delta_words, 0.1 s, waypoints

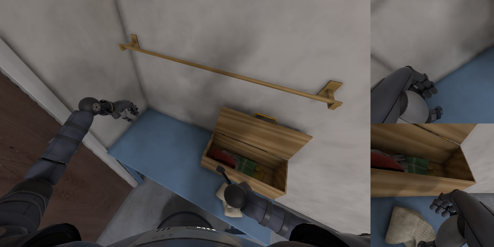R 233 721 145, -10 99 -5, 90 11 42, 64, tips 15 7 124, 21 87 125, 4 86 125, -13 86 122, -27 89 109. L -273 558 479, 14 99 8, -45 14 -88, 24, tips 15 -27 124, 21 -66 125, 4 -66 126, -13 -66 122, -28 -69 109. Base. Head 0 52. Camera 836, 0 79 61, 100 0 0

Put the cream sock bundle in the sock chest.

R left 1 down 14 near 3 tipaway 1 cw 2 tipright 2 open 1t500499501i500500501r500500500l500500500 L down 1 open 1t500501501i500500500m500500500r500500500l500500500 B500500501
